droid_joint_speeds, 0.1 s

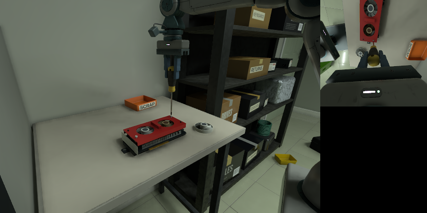R joints -5 21 0 73 0 87 98, 579 45 224, -1 0 -100, 100 -6 -1, 31. Torso joints 341. Base. Camera 229 559 332, 58 -74 -35, -78 -62 0

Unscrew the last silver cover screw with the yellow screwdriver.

[-0.21, 0.00, -0.34, 0.01, 0.15, -0.01, 1.91, 1.00, 0.000, 0.000, 0.000, 0.00]
